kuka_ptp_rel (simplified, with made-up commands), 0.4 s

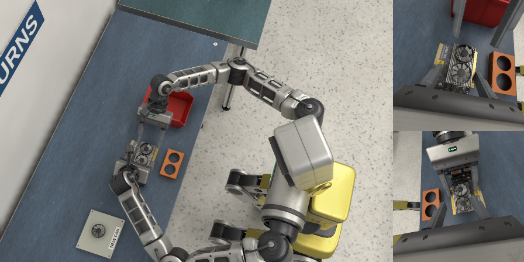R joints 75 27 -64 77 -77 75 -47, 524 -15 74, -2 68 -73, 100 3 0, 58. L joints 66 27 -57 76 -88 77 -49, 535 46 18, 2 -63 -78, -100 -3 0, 75. Torso joints 219. Base. Camera 275 449 1377, 8 -39 -92, -94 -32 6

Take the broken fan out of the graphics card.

R: PTP_REL {A1 0.35, A2 -1.07, A3 0.00, A4 -2.49, A5 0.14, A6 0.41, A7 -1.37}
L: GRIP(75.0)
